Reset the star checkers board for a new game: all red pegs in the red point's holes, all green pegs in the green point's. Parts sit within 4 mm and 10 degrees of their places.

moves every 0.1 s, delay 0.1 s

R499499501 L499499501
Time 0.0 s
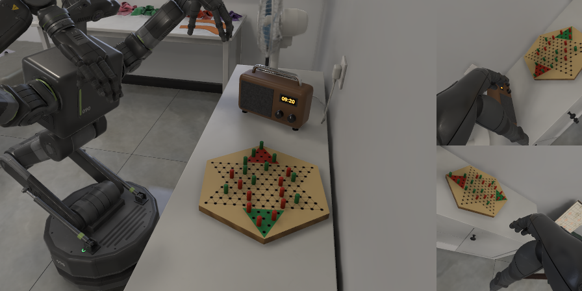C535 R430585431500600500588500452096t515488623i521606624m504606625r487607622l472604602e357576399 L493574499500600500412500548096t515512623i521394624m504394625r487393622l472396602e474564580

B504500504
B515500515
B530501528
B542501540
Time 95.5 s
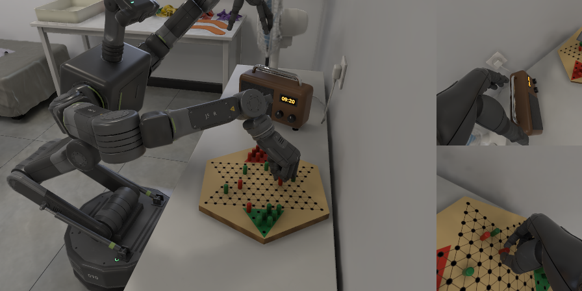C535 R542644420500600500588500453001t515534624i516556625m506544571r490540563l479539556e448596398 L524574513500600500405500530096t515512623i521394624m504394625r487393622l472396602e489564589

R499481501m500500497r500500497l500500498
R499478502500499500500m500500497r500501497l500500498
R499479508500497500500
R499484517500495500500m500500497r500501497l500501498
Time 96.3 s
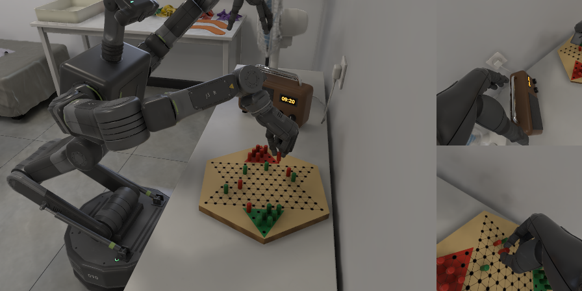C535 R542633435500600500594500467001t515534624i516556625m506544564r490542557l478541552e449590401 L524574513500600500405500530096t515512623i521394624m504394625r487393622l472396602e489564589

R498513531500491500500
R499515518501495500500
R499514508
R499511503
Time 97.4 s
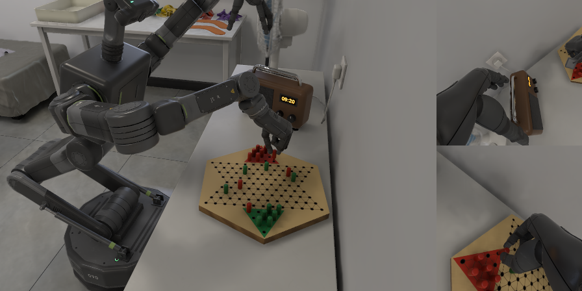C535 R541642447500600500597500478001t515534624i516556625m506544563r490542556l478541551e454595404 L524574513500600500405500530096t515512623i521394624m504394625r487393622l472396602e489564589

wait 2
R499499500
R499501500
R499502500
R499503500e501500501
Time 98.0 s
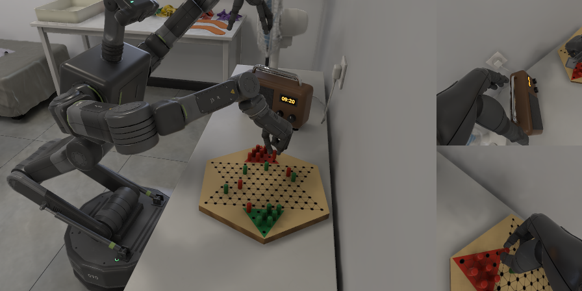C535 R541642447500600500597500477001t515534624i516556625m506544563r490542556l478541551e454595404 L524574513500600500405500530096t515512623i521394624m504394625r487393622l472396602e489564589

R499502500e500498501
hold
hold
hold
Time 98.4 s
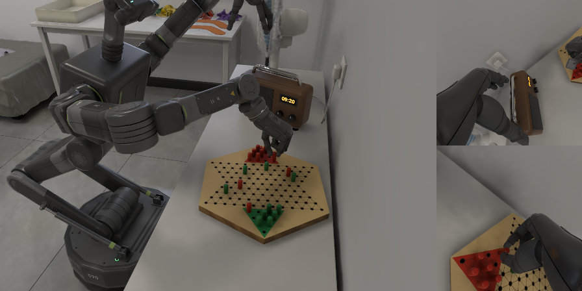C535 R541643446500600500597500477001t515534624i516556625m506544563r490542556l478541551e453594404 L524574513500600500405500530096t515512623i521394624m504394625r487393622l472396602e489564589

R499502500t502512496m500501499r499501499
R499505500t501509497i501492497
R499505500t500503499i500497499m500499500r501500500
Rt500499500i500501500m500499501r501499500
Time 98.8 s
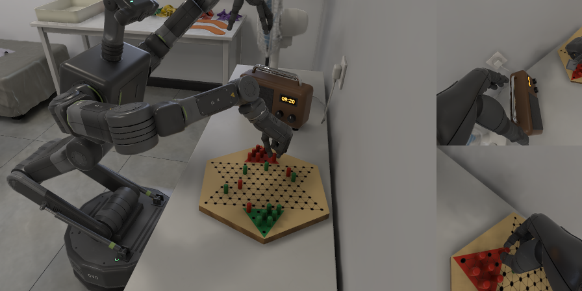C535 R541645446500600500597500478002t515534624i516556626m506545563r490543556l478541551e454595404 L524574513500600500405500530096t515512623i521394624m504394625r487393622l472396602e489564589

Rt500498500
Rt500498500i500501500
Rt500498500i500502500
Rt500497500i499504500
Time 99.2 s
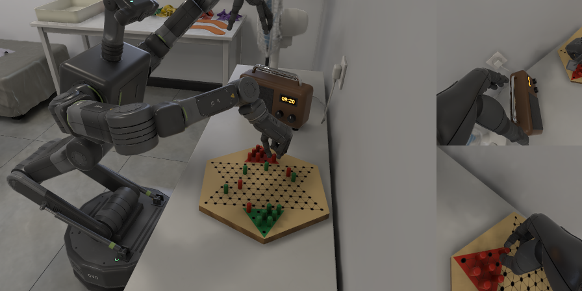C535 R541645447500600500597500477005t515531624i516558626m506544564r491542556l478541551e454595404 L524574513500600500405500530096t515512623i521394624m504394625r487393622l472396602e489564589

R499494500i499505500m500500501r500500502l500499501
R499489499t500499500m500500502r499501504
R502484493t500501500m500499507r499499505l501498505
R506482485i500501500r500499503l501499504
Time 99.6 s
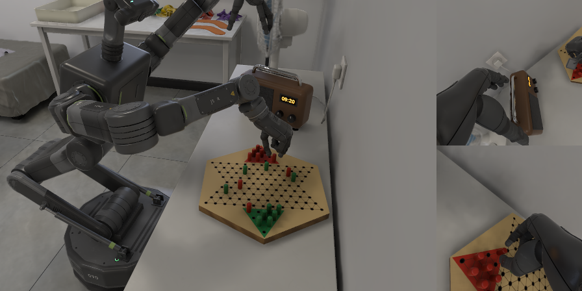C535 R541643446500600500597501478009t515529624i515563626m506544565r490542559l478540552e453595404 L524574513500600500405500530096t515512623i521394624m504394625r487393622l472396602e489564589

R512485472m500500504r500498504
R517491462m500501503r500498503l500500502
R517498460m500500502r500499503
R515502466m500500502r500500502l500500502
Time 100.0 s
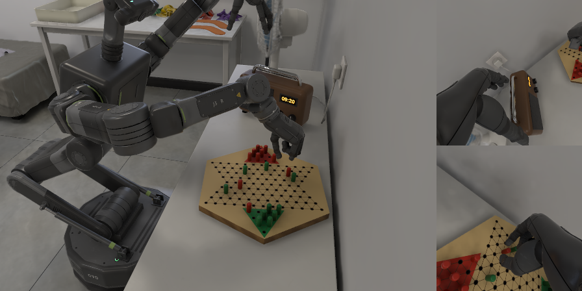C535 R547638433499600501597501478008t515530624i515563626m507544572r490539564l479539556e453595403 L524574513500600500405500530096t515512623i521394624m504394625r487393622l472396602e489564589

R510504477m500500502
R505502489r500501501l500500502
R501501497r500501501e500499501
R499499500
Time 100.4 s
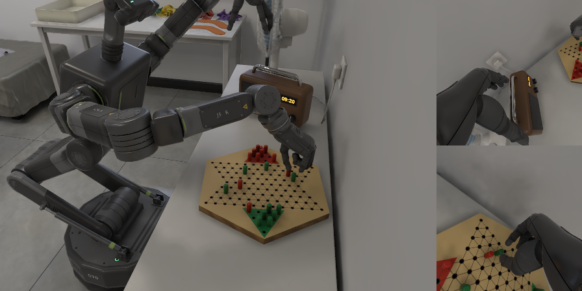C535 R551640425499600501597501478008t515530624i515563626m507544574r490540565l478539559e453598402 L524574513500600500405500530096t515512623i521394624m504394625r487393622l472396602e489564589

hold
hold
R499504500
R499509500
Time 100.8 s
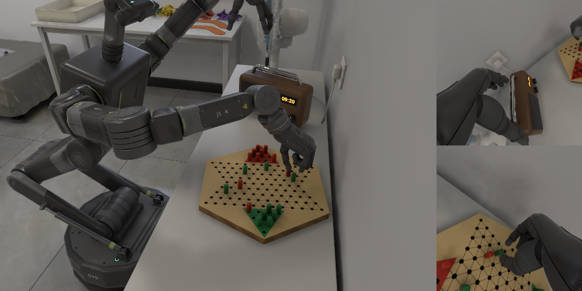C535 R551640425500600500597500478008t515530624i515563626m507544574r490540566l478539559e453597402 L524574513500600500405500530096t515512623i521394624m504394625r487393622l472396602e489564589

R499512500
R499510500t500502500i500496500
R499507501t500504500i500494500
Ri500494500
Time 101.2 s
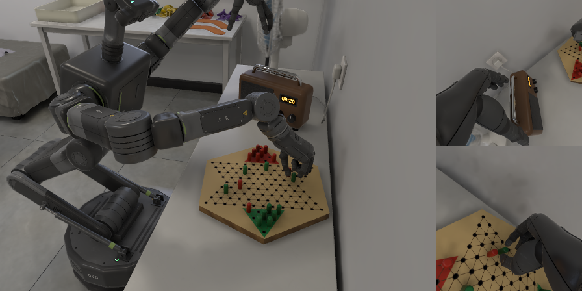C535 R551645425500600500597500477006t515531624i515561626m507544574r490540566l478539559e453599402 L524574513500600500405500530096t515512623i521394624m504394625r487393622l472396602e489564589

Rt500504500i501494500
R499499500t500504500i500496500
Rt500503499i501495498
Rt501507497i502491496m500500498r500500498l501500498
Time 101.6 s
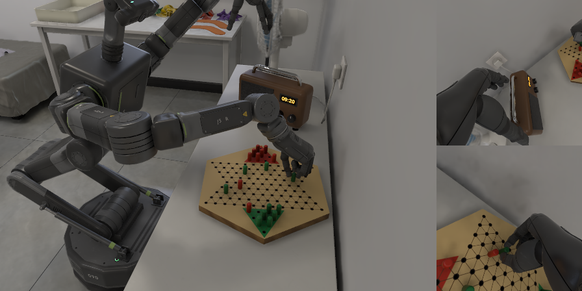C535 R551645425500600500597500477002t515534625i516558627m507544574r490540566l478539559e453599401 L524574513500600500405500530096t515512623i521394624m504394625r487393622l472396602e489564589

R499497500t501511496i502488495m500500497r500500497
R499494501m500500497r500500497l501501497
R499489501m500500497r500500497
R499486501m500500497r500500497l500500498
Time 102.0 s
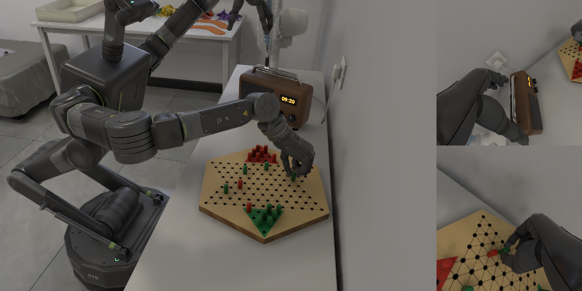C535 R551644425500600500597500477001t515534624i516556625m507544571r490540563l479540556e453599402 L524574513500600500405500530096t515512623i521394624m504394625r487393622l472396602e489564589

R499481500m500500497r500500497l500500498
R498478499
R495478493m500500497r500501497l500501498
R490482485
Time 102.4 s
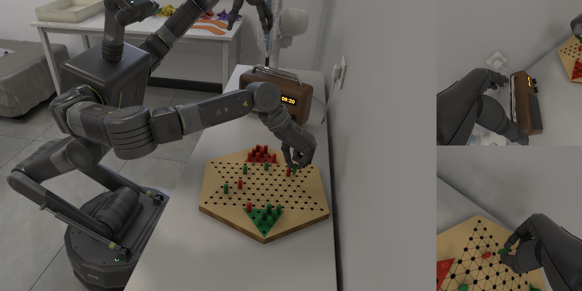C535 R551636424500600500597500478001t515534624i516556625m507544568r490540560l479540554e453597402 L524574513500600500405500530096t515512623i521394624m504394625r487393622l472396602e489564589

R483489472t502511497m500500497r500501498l500501498e482497485
R477495461e475499479
R474498453m500501498r499501498l500501498
R472500451500499500500
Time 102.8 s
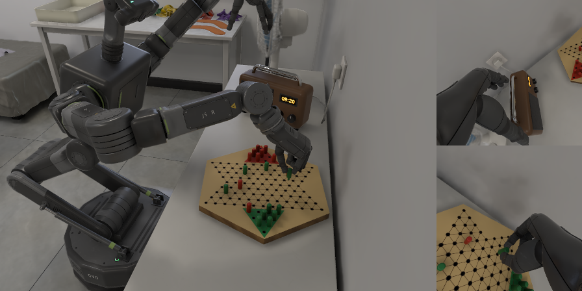C535 R544633411500600500597500477001t515534624i516556625m507544564r490542557l478541552e446595396 L524574513500600500405500530096t515512623i521394624m504394625r487393622l472396602e489564589

R472499451
R472499452
R474498455e475505486
R477500460e478504489
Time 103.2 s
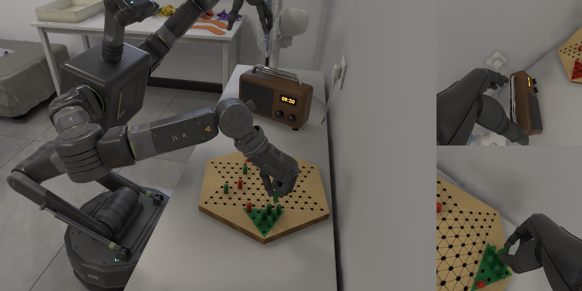C535 R532633391500600500598500478001t515534624i516556625m507545564r490542556l478542551e433599387 L524574513500600500405500530096t515512623i521394624m504394625r487393622l472396602e489564589

R484503472
R491510485
R496513495
R498516500
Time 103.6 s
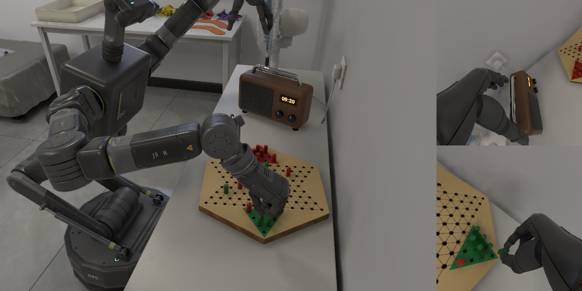C535 R526636380500600500598500478001t515534624i516556625m507545564r490542556l478542551e425601383 L524574513500600500405500530096t515512623i521394624m504394625r487393622l472396602e489565589

R499514501
R499510501
hold
R500500502
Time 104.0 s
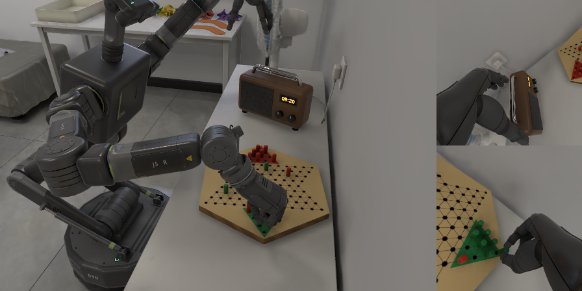C535 R526642380500600500598500478001t515534624i516556625m507545564r490542556l478542551e424604382 L524574513500600500405500530096t515512623i521394624m504394625r487393622l472396602e489565589

hold
hold
R499499501
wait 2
R499498502
hold
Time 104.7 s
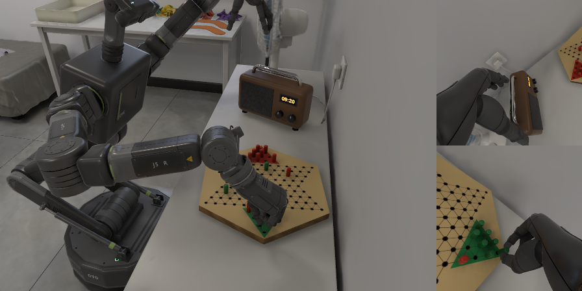C535 R526642380500600500598500478001t515534624i516556625m507545564r490542556l478542551e424604382 L524574513500600500405500530096t515512623i521394624m504394625r487393622l472396602e489565589

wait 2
R500499501
R500501500
R500502500
R499502501
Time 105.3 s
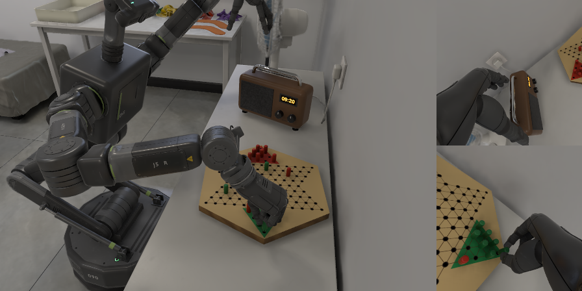C535 R526642380500600500598500478001t515534624i516556625m507545564r490542556l478542551e424604382 L524574513500600500405500530096t515512623i521394624m504394625r487393622l472396602e489565589

R499501501
R499500501
R499499501
hold
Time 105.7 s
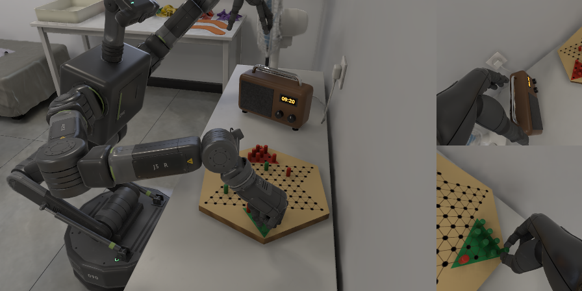C535 R526643380500600500598500478001t515534624i516556625m507545564r490542556l478542551e424604382 L524574513500600500405500530096t515512623i521394624m504394625r487393622l472396602e489565589

hold
R499501501
R499504501t501508498i501492498m500500499r500501500
R500504501t500503499i500497499m500500499
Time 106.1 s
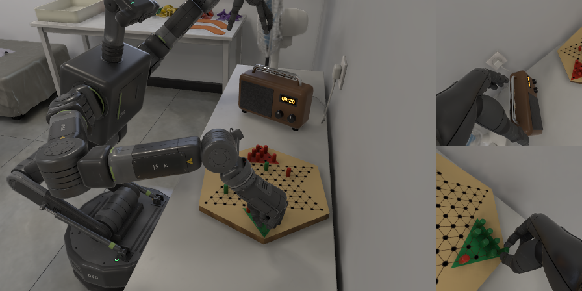C535 R526644380500600500598500478001t515534624i516556625m507545564r490542556l478542551e424605382 L524574513500600500405500530096t515512623i521394624m504394625r487393622l472396602e489565589

R500501501t500499500i500500499m500500501r500499500
Rt500499500i500501500m500500501r500499500
Rt500498500i500502500
Rt500498500i500502500
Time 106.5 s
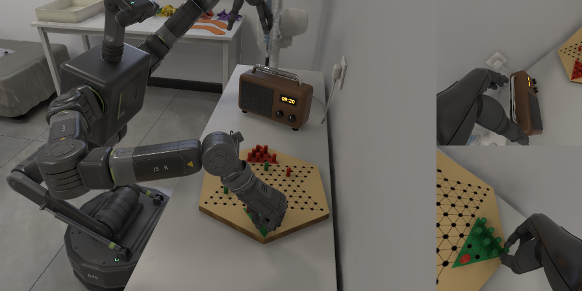C535 R526645380500600500598500478004t515533624i516558625m507545564r490542556l478542551e424605382 L524574513500600500405500530096t515512623i521394624m504394625r487393622l472396602e489565589

R499498501t500497500i499503500
R499494501i499505500m500500502r500499502l500499502
R499489502t500499500m500497504r500499506l500499503
R497484507m500499504l501498506
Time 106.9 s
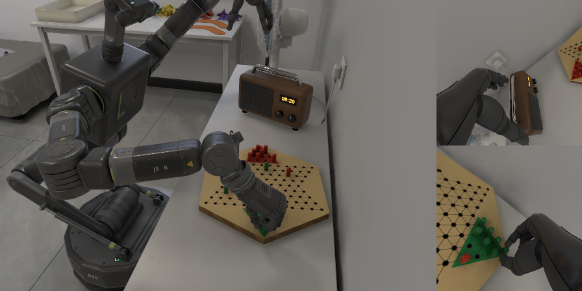C535 R526645380500600500598500478008t515530624i515561625m507545564r490541556l478542551e424605382 L524574513500600500405500530096t515512623i521394624m504394625r487393622l472396602e489565589

R494482513l500499504e497490501
R489485523m499500502r500500502l500500503
R486491530m499500502r500500502l500500502
R485499531m500500502r500500502
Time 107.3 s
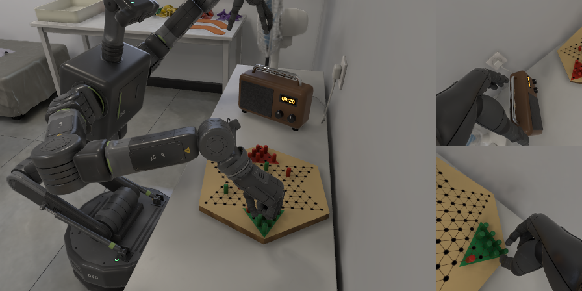C535 R524638385500600500598500478009t515530624i515564625m507544569r490541562l478540557e422602382 L524574513500600500405500530096t515512623i521394624m504394625r487393622l472396602e489564589

R487501527m500500502r500500502
R491503519m500500502r500500502l501500501
R494502511m500500502
R497501505m500500502r500500501
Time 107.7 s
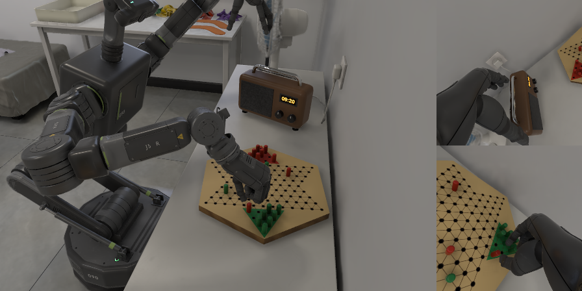C535 R519639396500600500598500478009t515530624i515564625m506543571r490540565l478540558e419602381 L524574513500600500405500530096t515512623i521394624m504394625r487393622l472396602e489564589

R499500502m500500502l500499501
Rm500500502
hold
R499499501
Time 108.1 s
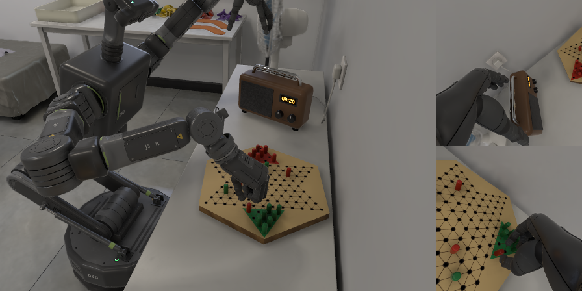C535 R519640397500600500598500478009t515530624i515564625m507543574r490540566l479539559e419602381 L524574513500600500405500530096t515512623i521394624m504394625r487393622l472396602e489564589

R499503501
R499508501
R499511501
R500510501t500502500i500497500
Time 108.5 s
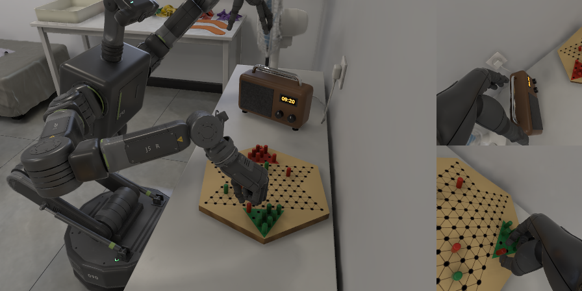C535 R518642397500600500598500478009t515530624i515564625m507543574r490540566l478539560e419603381 L524574513500600500405500530096t515512623i521394624m504394625r487393622l472396602e489564589

R500506501t500504500i500495500
R499502501t500504500i501495500
Rt500504500i501494500
Rt500504500i501495500
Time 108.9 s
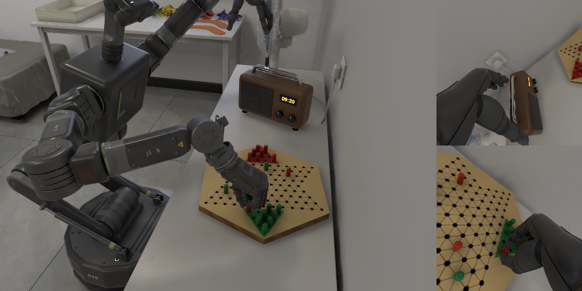C535 R519645397500600500598500478003t515533624i516559626m507543574r490540566l478539560e419604381 L524574513500600500405500530096t515512623i521394624m504394625r487393622l472396602e489564589

Rt501500500i500498499
Rt501504499i501495498m500500499l500500499
R500497501t501509497i501491496m500500497r500500497l501500497
R500494501t501512496i502489496
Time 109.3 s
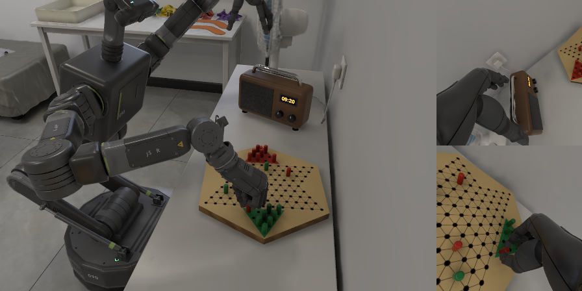C535 R519645397500600500598500478001t515534624i516557625m507543573r490540566l478539559e419604381 L524574513500600500405500530096t515512623i521394624m504394625r487393622l472396602e489564589

R499489501m500500497r500500497l501501497
R499486501m500500497r500500497l501501498
R499481501m500500497l500500498
R500478502m500500497r500500497l500500498e504490503
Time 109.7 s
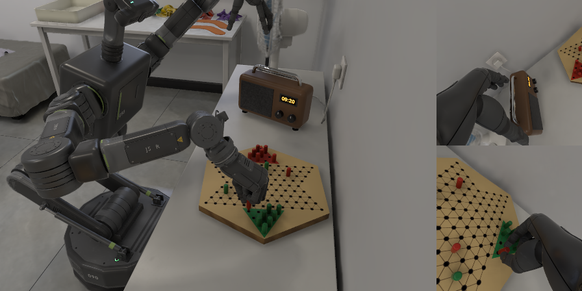C535 R519641397500600500598500478000t515535624i517557625m507543569r490540561l479540555e419603381 L524574513500600500405500530096t515512623i521394624m504394625r487393622l472396602e489564589

R501478508e506489504
R503482517m500500497r500501497l500501498e509490505
R506489530500498500500e516492507
R509495541m500500497r500501498l500501498e520492509
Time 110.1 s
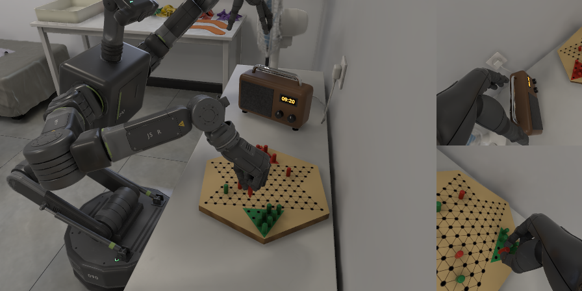C535 R520633401500600500598500479000t515535624i517557625m507544566r490541558l479540553e421599382 L524574513500600500405500530096t515512623i521394624m504394625r487393622l472396602e489564589

R510499548499497500500e523492511
R510498551499497500500e524490513
R510498551500497500500m500501499r499501499l500501499
R510499550501497500500
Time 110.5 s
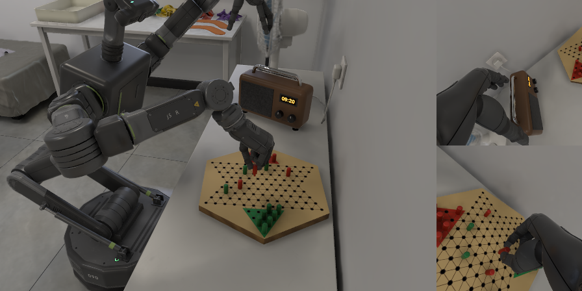C535 R524633421500600500599500483000t515535624i517557625m507544564r490541557l478541551e430595387 L524574513500600500405500530096t515512623i521394624m504394625r487393622l472396602e489564589

R510500551501497500500
R510499550500497500500
R510498551500497499500e528489524
R510498549500498499500
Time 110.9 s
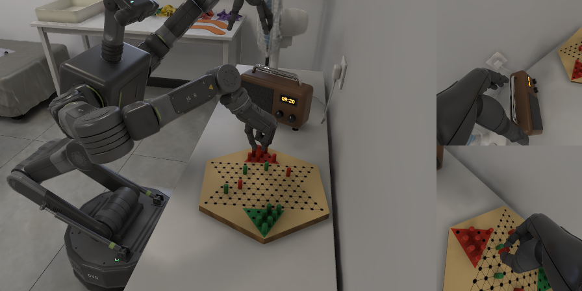C535 R529633442500600500599500487001t515535624i517557625m507545563r490542556l478542551e442593394 L524574513500600500405500530096t515512623i521394624m504394625r487393622l472396602e489564589

R509498545500498500500
R508500541500498500500
R505504529500498500500
R503509516
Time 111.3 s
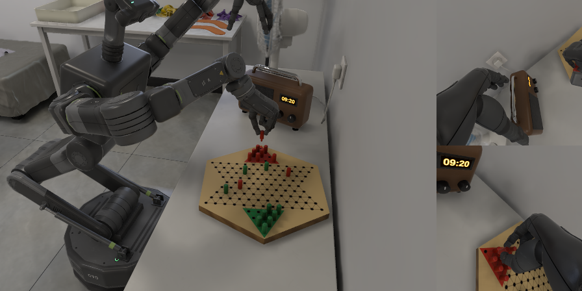C535 R533633461500600500600500490001t515535624i517557625m507545563r490542556l478542551e452589405 L524574514500600500405500530096t515512623i521394624m504394625r487393622l472396602e489564589

R501514506
R499517502
R499515500
R499510499
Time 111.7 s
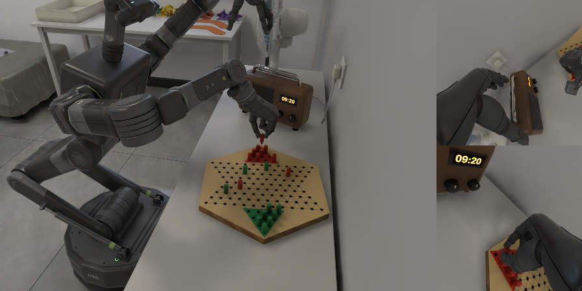C535 R534640463500600500600500491001t515535624i517557625m507545563r490542556l478542551e455592407 L524574513500600500405500530096t515512623i521394624m504394625r487393622l472396602e489564589

R499505500
hold
R499499500
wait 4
R499498499
